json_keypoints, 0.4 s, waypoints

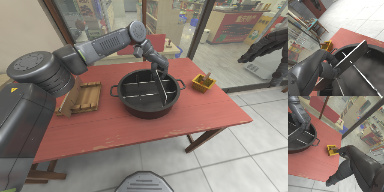R 431 -329 281, 0 0 -100, 100 0 0, 96, tips 15 -12 123, 21 106 124, 4 106 125, -13 107 122, -28 104 102. L 577 -72 134, 0 -3 -100, 2 100 -3, 0, tips 16 -38 125, 24 -54 125, 8 -51 125, -10 -43 56, -22 -42 51. Base. Camera 181 -1 435, 67 1 -74, 1 -100 0
{"right": {"points": [431.2, -329.1, 400.6, 372.9, -329.0, 280.7, 488.9, -329.0, 280.4], "thumb": [15.0, -12.0, 123.1], "index": [21.1, 105.6, 124.2], "middle": [4.0, 106.3, 125.3], "ring": [-12.5, 106.7, 121.6], "little": [-28.1, 104.4, 102.2]}, "left": {"points": [577.1, -67.7, 254.2, 577.5, -61.5, 133.9, 577.1, -81.5, 134.6], "thumb": [15.8, -37.8, 124.6], "index": [23.5, -54.1, 125.2], "middle": [7.5, -50.8, 125.4], "ring": [-10.0, -43.2, 55.8], "little": [-21.8, -41.7, 51.1]}, "base": [0.0, 0.0, 0.000]}

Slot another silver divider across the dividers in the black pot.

{"right": {"points": [431.4, -328.2, 400.6, 373.1, -328.3, 280.8, 489.1, -328.4, 280.5]}, "left": {"points": [577.3, -67.9, 244.2, 577.8, -61.6, 123.9, 577.3, -82.1, 124.6], "thumb": [13.8, -50.9, 119.6], "index": [23.5, -51.1, 124.2], "middle": [5.5, -41.8, 119.4], "ring": [-10.1, -43.5, 55.6], "little": [-21.4, -41.7, 51.1]}, "base": [-0.4, -0.5, 0.000]}
